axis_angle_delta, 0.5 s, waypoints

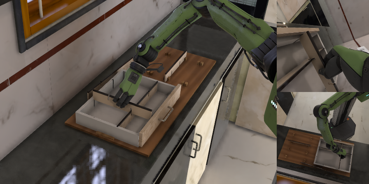R 457 -463 85, 37 -18 -91, 46 89 2, 0, tips 16 39 123, 20 55 126, 4 51 125, -13 48 121. Base. Camera 787 744 1017, -25 -78 -57, -96 27 5

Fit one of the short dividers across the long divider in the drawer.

position: 0.0 0.0 -0.7; thumb: 0.4 3.1 -1.6; index: -0.1 -2.3 -1.1; middle: 0.0 -1.0 -0.5; ring: 0.1 -0.3 -0.2
base: 0.0 0.0 0.0
